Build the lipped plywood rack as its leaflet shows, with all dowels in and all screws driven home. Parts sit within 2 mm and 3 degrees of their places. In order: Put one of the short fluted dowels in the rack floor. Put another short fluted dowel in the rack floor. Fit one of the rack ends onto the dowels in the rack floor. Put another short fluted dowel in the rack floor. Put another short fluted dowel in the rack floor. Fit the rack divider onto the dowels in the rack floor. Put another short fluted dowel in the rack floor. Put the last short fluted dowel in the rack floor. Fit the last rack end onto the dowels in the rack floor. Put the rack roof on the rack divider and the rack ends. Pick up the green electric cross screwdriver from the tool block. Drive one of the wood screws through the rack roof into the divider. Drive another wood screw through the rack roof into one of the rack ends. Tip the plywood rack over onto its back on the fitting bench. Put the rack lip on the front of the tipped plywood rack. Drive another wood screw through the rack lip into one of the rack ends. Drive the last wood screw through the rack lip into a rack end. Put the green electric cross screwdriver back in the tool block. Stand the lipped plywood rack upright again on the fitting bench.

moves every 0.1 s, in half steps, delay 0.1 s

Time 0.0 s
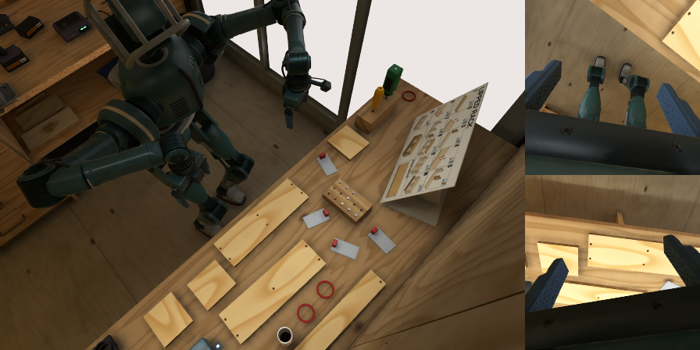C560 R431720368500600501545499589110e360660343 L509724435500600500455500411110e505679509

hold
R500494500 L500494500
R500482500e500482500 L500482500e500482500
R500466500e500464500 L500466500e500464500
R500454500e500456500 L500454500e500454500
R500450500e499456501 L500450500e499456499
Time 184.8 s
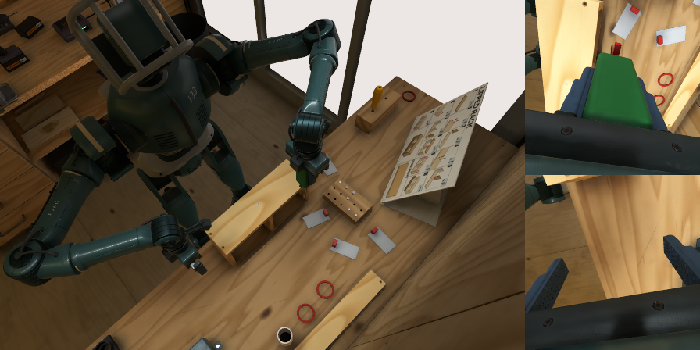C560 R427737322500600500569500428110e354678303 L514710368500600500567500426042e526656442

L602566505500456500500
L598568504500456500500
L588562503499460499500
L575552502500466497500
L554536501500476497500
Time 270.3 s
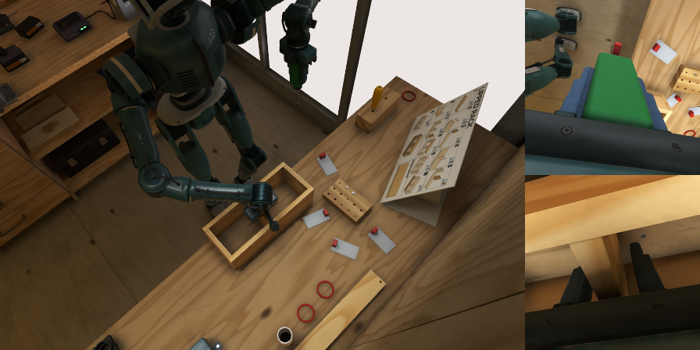C560 R474772367489599513426500433039e407703367 L511705457500600501568500427042e536657527

R508450494
R510434493
R508426491
R510428493
R507442493
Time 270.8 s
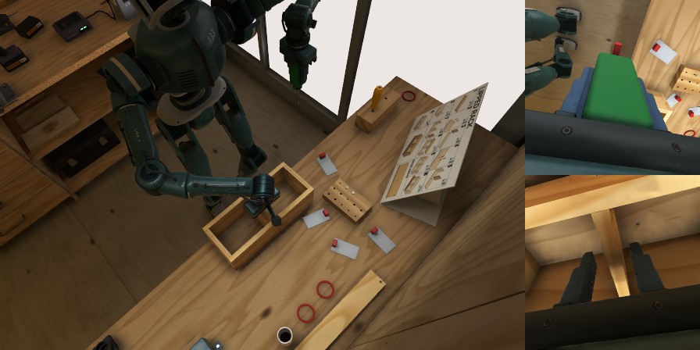C560 R476756365489599512426500433039e408697366 L511705457500600501568500427042e536657527

R505458494
R503476497
hold
hold
hold
B503500502
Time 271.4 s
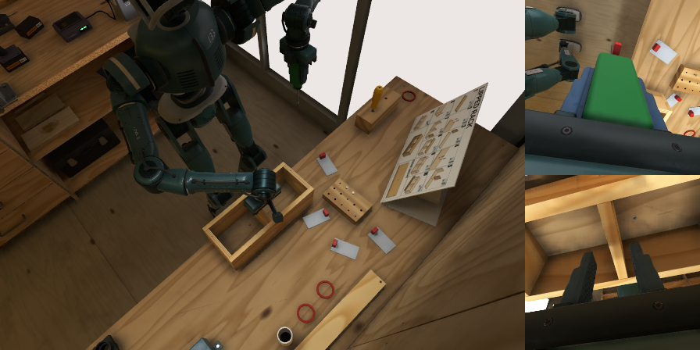C560 R477749365488599512426500433039e409693365 L511705457500600501568500427042e536657527

B511499510
B524498521
B538497532
B549497541
B556497548
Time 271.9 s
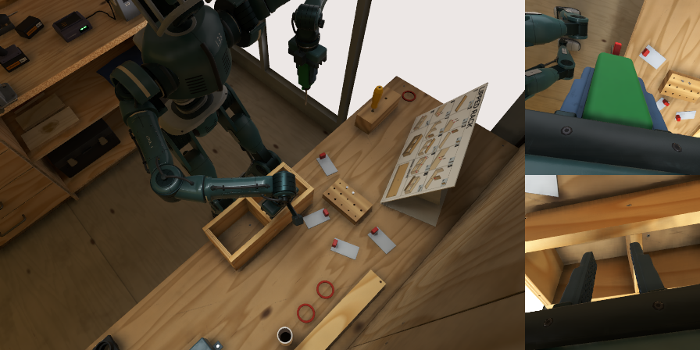C560 R493748360488599511431500428039e421693358 L520704455501600500573500432042e540657526

B561498553
B562498554
B560497552
B554497547
B546498540
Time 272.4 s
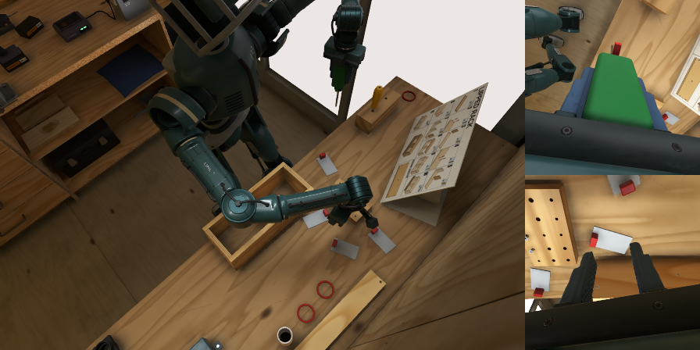C560 R539749354485599509446500416039e468693338 L546705452500600501585500448042e551657526

B536498531
B524498521
hold
hold
hold
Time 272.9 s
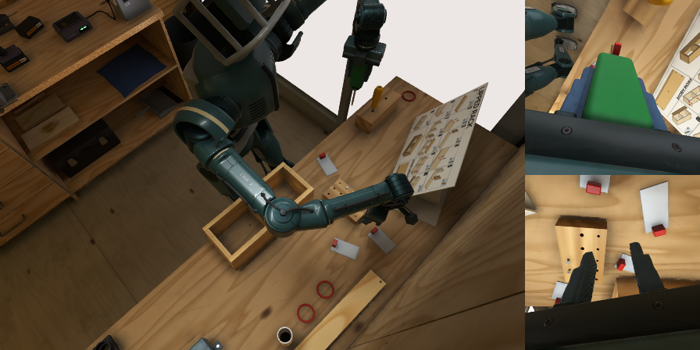C560 R558749354484598508453499412039e494693332 L558705453500600501589500455042e557657527

hold
hold
hold
hold
R495502491500508500540
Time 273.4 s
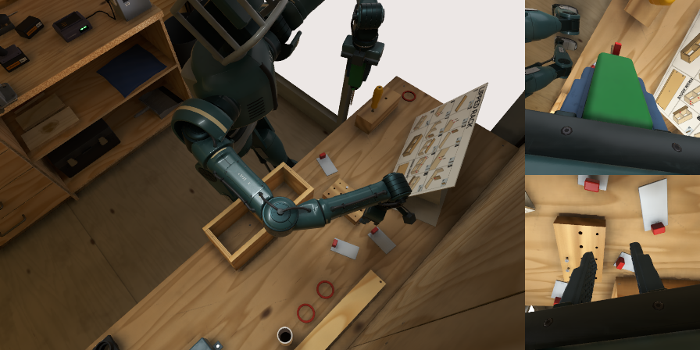C560 R558749355485599508453500412039e493693332 L557705453500600501589500455042e557657527

R494508479497516499500
R489512465497526499500
R484514454497536499500
R479520441496548500500
R475524430493556499500
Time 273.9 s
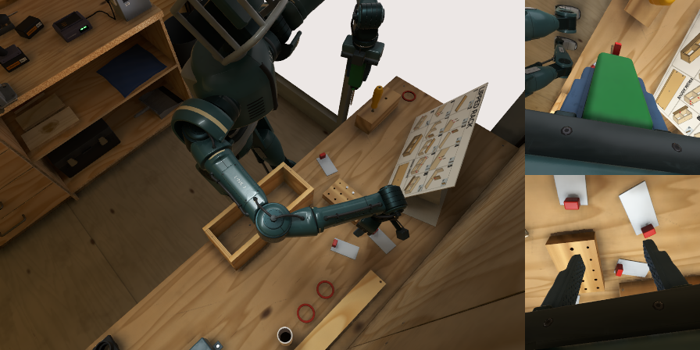C560 R555751346487599509434498425072e489695328 L557705453500600501589500455042e557657527

R472526418493564499500
R469528413493570499500
R469530408492572497500e453502474
R469530408490570498500
R469528408491570500500
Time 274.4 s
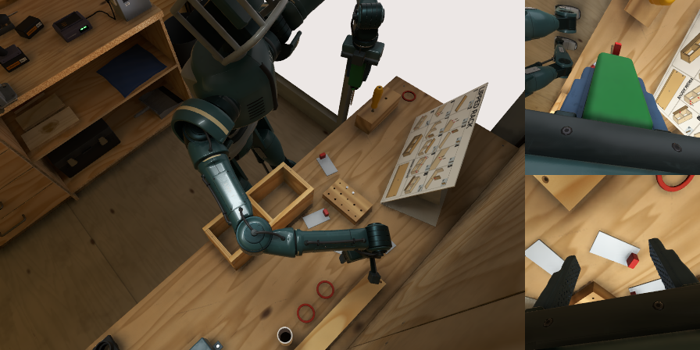C560 R547759323494599508402496479079e477697321 L557705453500600501589500455042e557657527

R469530408493572499500
R469530408492572497500
R468530411492570497500
R470526419493564499500
R474524426493556499500
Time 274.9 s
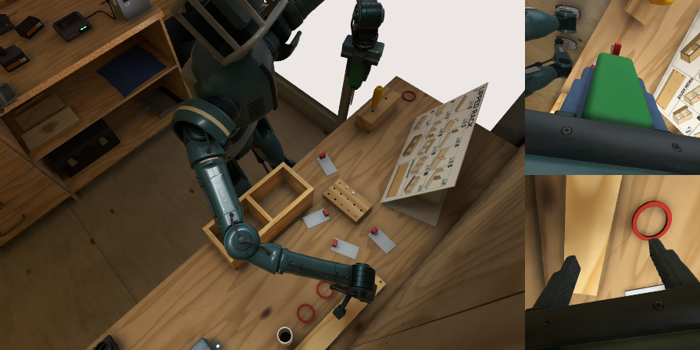C560 R539767299499600504410497544079e469700318 L557705453500600501589500455042e557657527

R479518441493546499500
R484516454496536500500
R488510468497526499500
R494506479497516499500
R496502488498508501500
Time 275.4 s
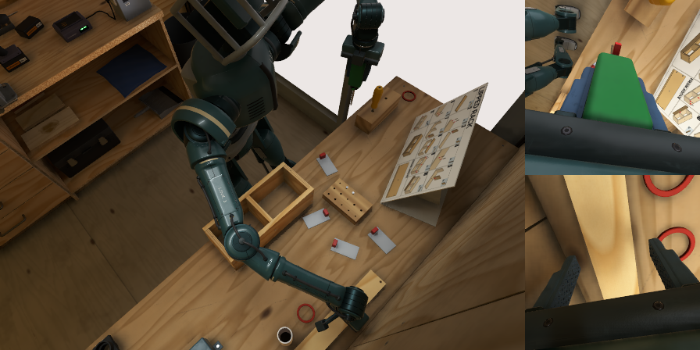C560 R535771285501600501432500573079e469702319 L557705453500600501589500455042e557657527

hold
R500500500
hold
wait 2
R500512500e501496502
R500526500
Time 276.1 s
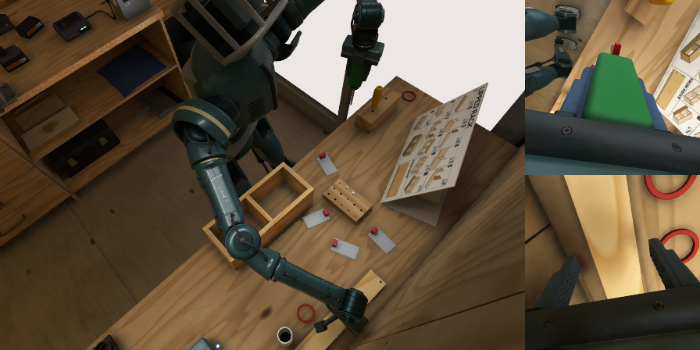C560 R535772284500600500433500574079e469702319 L557705453500600501589500455042e557657527

R500532500
R501534502
R500530500
R498524501
R500512500
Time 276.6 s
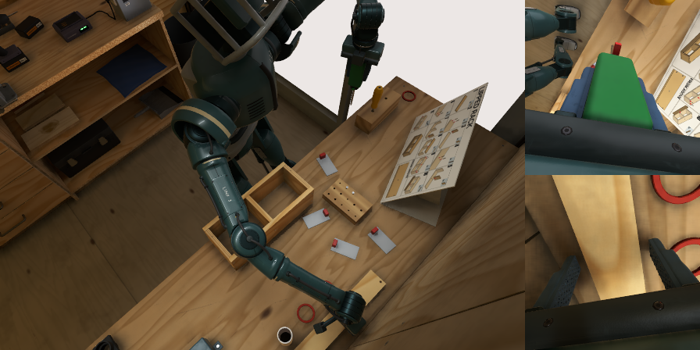C560 R535780285500600500433500574079e472704321 L557705453500600501589500455042e557657527

hold
R500500500
R500500500500500500460
R500500500498500501460
R500500500500500500460
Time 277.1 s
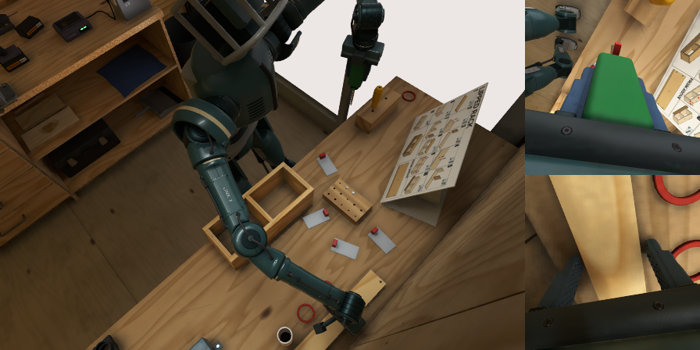C560 R535781284500600500433500574069e472705321 L557705453500600501589500455042e557657527

R500500500499500498460
R498500501500502500490
R498500501500500500490
R499500498500500500490
hold
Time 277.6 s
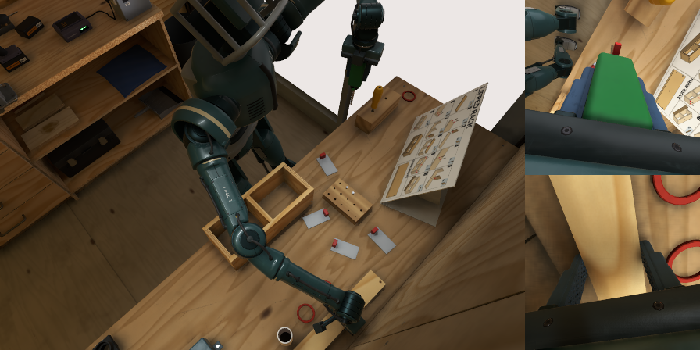C560 R535781285500600500433500575059e472705321 L557705453500600501589500455042e557657527

hold
hold
R500500500
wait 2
R500478500
R500458500
R502448499
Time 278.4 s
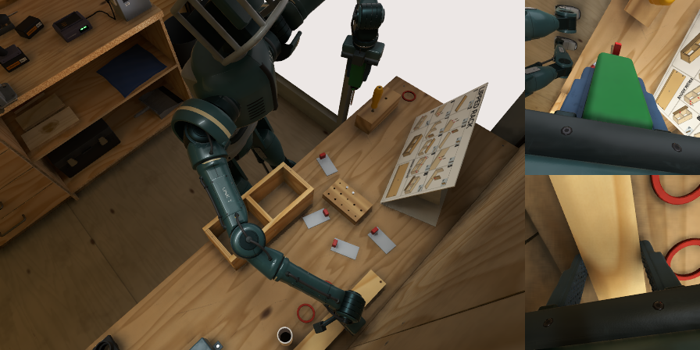C560 R534777284500600500434500575059e470703320 L557705453500600501589500455042e557657527

R503456501
R500474500
R500490500
hold
hold
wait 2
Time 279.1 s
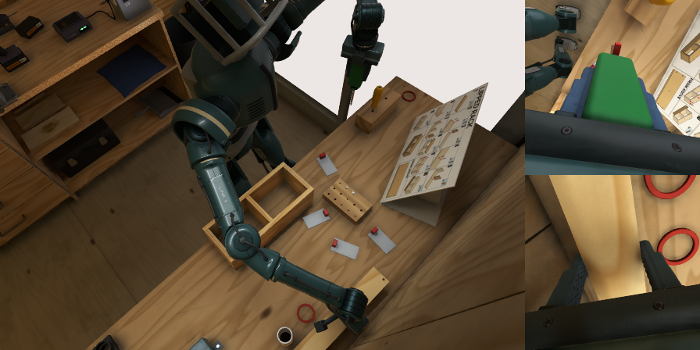C560 R535771284500600500434500575059e469701319 L557705453500600501589500455042e557657527

R498498501
hold
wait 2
R500478500 L500480500
R498454501 L498462501
R498430501 L498444501
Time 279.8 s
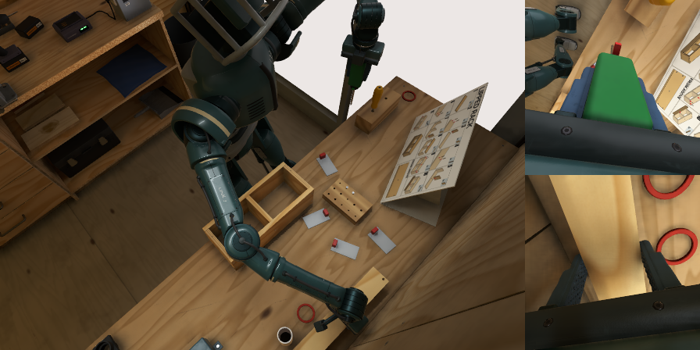C560 R534770285500600500434500575059e468700318 L557703453500600501589500455042e557657527

R499418503 L497438499
R500414504e488460490 L497446499
R500420513e487462491 L498462501
R500444549500496500500e475478490 L501480502
R501474587500492500500e470494490 L500492500
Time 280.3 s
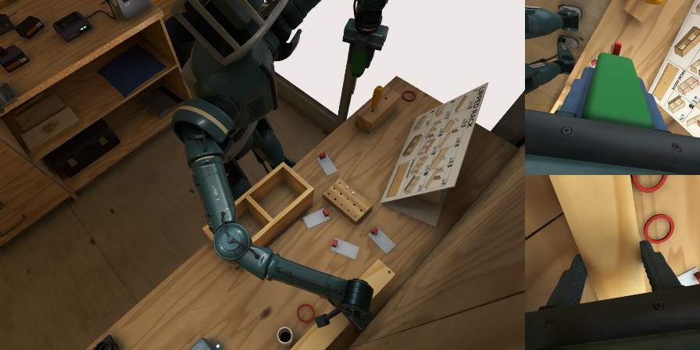C560 R534749286500600499434500575059e464691315 L557690453500600501589500455042e556652526

R501494612500492500500e471500492
R501502621502492499500e482506496
R500504623502490499500e493508499
R500504623503490501500e505504502
R501504625503490501500
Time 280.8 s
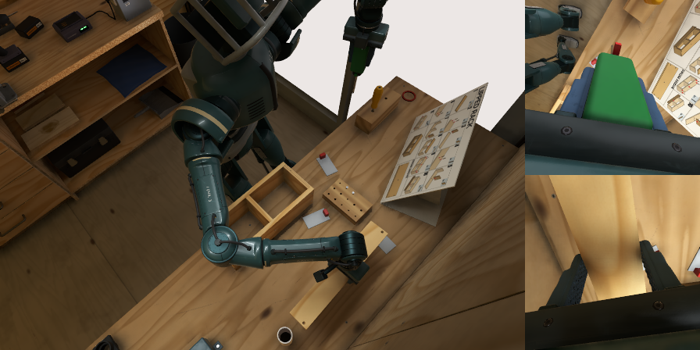C560 R534746314500600499428501569059e458691314 L557689453500600501589500455042e556651525

R502504627502492499500
R502502627502492499500
R502502627502490499500
R503502624500490500500e552508518
R501504625501490502500e558504522
